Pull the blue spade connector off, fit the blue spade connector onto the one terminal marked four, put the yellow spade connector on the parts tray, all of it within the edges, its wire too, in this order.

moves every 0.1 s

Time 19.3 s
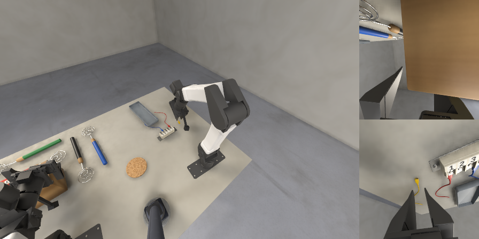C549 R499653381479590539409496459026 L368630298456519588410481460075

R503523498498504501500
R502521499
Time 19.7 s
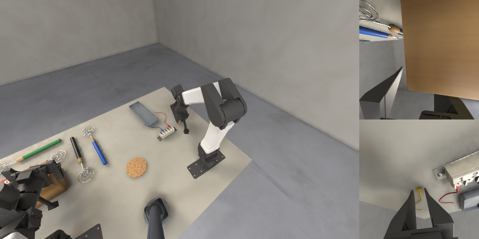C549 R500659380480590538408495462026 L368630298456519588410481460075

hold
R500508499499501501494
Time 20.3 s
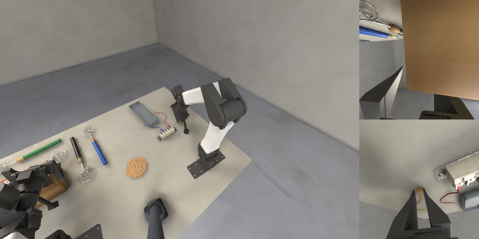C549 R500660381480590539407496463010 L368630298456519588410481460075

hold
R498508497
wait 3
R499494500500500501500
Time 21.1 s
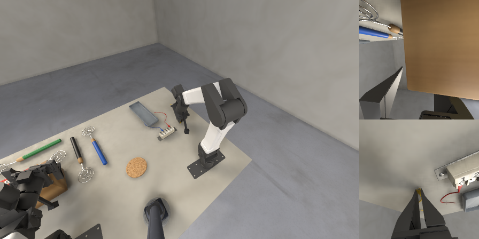C549 R501658380481591538407496463009 L368630298456519588410481460075

R494445517505499502500
R491439523506499503500
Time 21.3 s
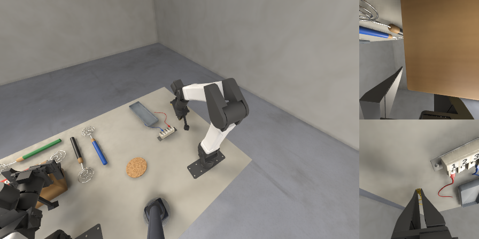C549 R500650382481590539407496462009 L368630298456519588410481460075

R490440524
R484442521504497502500
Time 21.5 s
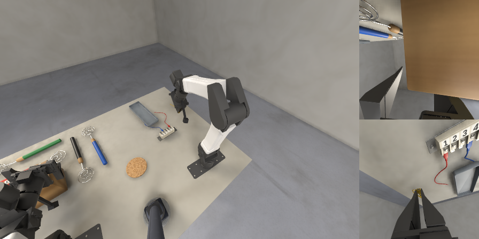C549 R498639387479588542408496462009 L368630298456519588410481460075

R477443520503494502500
R471449518503492501500
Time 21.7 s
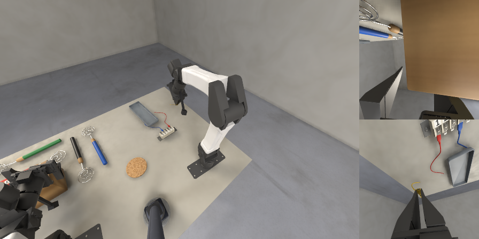C549 R494627391476587544409496459009 L368630298456519588410481460075

R464453515503490501500
R455463512503488501500
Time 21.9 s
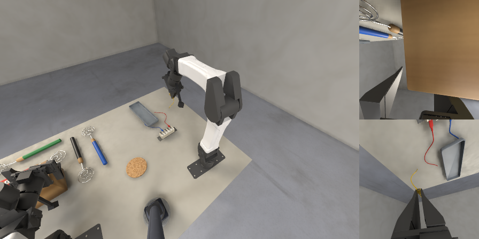C549 R488618394473585545411496454009 L368630298456519588410481460075

R448472510503487502500
R442481509503486502500
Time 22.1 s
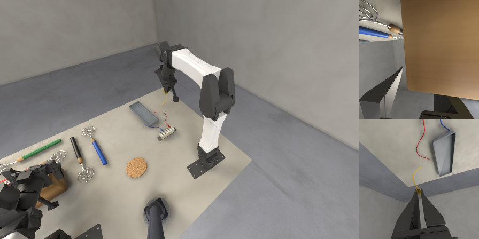C549 R478612397469584545415496447009 L368630298456519588410481460075

R439487507503485502500
R437492507504486502500
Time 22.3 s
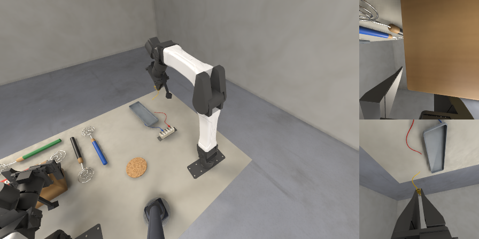C549 R467609398463582544420496440009 L368630298456519588410481460075

R438497507504487502500
R445502505503489501500
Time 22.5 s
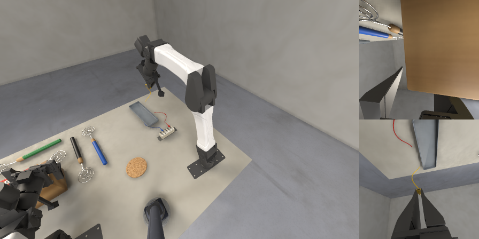C549 R456608400458580543425497434009 L368630298456519588410481460075

R454506503502491500500
R464507501501493500500
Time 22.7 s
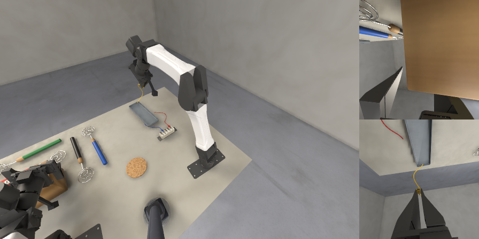C549 R447609400455578542429497430009 L368630298456519588410481460075

R470506501500494500500
R478505501500495499500
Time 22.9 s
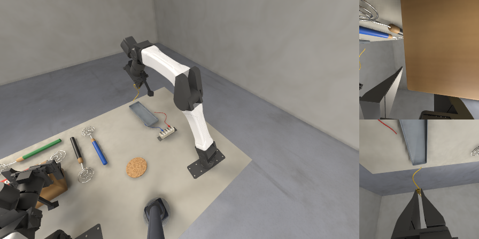C549 R441609401453578541432497427009 L368630298456519588410481460075

R485504500
R492504499
